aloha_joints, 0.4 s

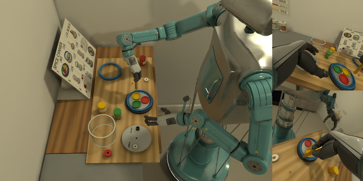R joints 48 22 -36 72 78 -98 -81, 463 -148 146, 0 0 -100, -38 93 0, 3, tips 15 38 124, 24 57 125, 6 56 125. L joints -12 27 -31 131 -16 -47 100, 377 93 152, 41 -71 -57, -86 -50 0, 80, tips 15 0 125, 21 -94 126, 4 -94 125. Torso joints 438. Base. Camera 478 749 1180, -1 -62 -79, -100 3 -1
[-0.217, 0.469, -0.541, 2.287, -0.274, -0.815, 1.750, 0.83, 0.015, 0.000, 0.125, 0.021, -0.094, 0.126, 0.004, -0.094, 0.125, 0.840, 0.382, -0.628, 1.265, 1.354, -1.714, -1.406, 0.03, 0.015, 0.038, 0.124, 0.024, 0.057, 0.125, 0.006, 0.056, 0.125, 0.438, 0.000, 0.000, 0.000]

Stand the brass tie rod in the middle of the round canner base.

[-0.216, 0.470, -0.541, 2.289, -0.273, -0.817, 1.749, 0.83, 0.016, 0.000, 0.125, 0.021, -0.094, 0.126, 0.004, -0.094, 0.125, 0.962, 0.261, -0.761, 1.168, 1.402, -1.816, -1.562, 0.00, 0.016, 0.050, 0.120, 0.022, 0.050, 0.123, 0.006, 0.051, 0.122, 0.437, 0.000, 0.000, 0.000]
